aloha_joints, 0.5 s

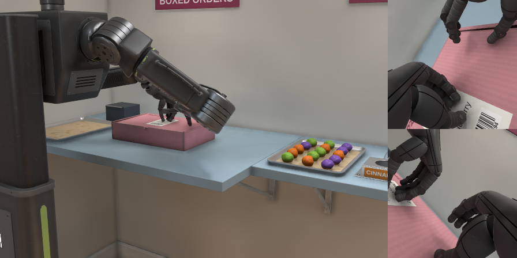R joints 33 47 -58 110 -6 -30 62, 563 -110 945, 53 26 -81, 72 36 59, 41, tips 12 14 104, 18 67 105, 3 68 105, -11 68 102, -24 70 92. L joints 56 20 -65 90 42 -72 31, 552 -5 932, -8 3 -100, -85 51 8, 14, tips 13 -26 104, 17 -53 105, 3 -53 105, -10 -53 102, -23 -55 92. Torso joints 779. Base. Camera -760 -1003 1262, 81 54 -22, 55 -83 0
[0.970, 0.348, -1.136, 1.577, 0.731, -1.249, 0.534, 0.17, 0.013, -0.026, 0.104, 0.017, -0.053, 0.105, 0.003, -0.053, 0.105, -0.010, -0.053, 0.102, -0.023, -0.055, 0.092, 0.582, 0.817, -1.018, 1.912, -0.099, -0.525, 1.080, 0.51, 0.012, 0.014, 0.104, 0.018, 0.067, 0.105, 0.003, 0.068, 0.105, -0.011, 0.068, 0.102, -0.024, 0.070, 0.092, 0.779, 0.000, 0.000, 0.000]

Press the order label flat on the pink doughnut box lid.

[1.059, 0.515, -1.364, 1.872, 0.746, -1.232, 0.811, 0.18, 0.012, -0.026, 0.104, 0.017, -0.053, 0.106, 0.003, -0.052, 0.105, -0.010, -0.053, 0.102, -0.023, -0.055, 0.092, 0.577, 0.810, -1.015, 1.902, -0.107, -0.520, 1.083, 0.64, 0.013, 0.003, 0.105, 0.017, 0.067, 0.105, 0.003, 0.067, 0.105, -0.011, 0.069, 0.102, -0.023, 0.069, 0.092, 0.778, 0.000, 0.000, 0.000]
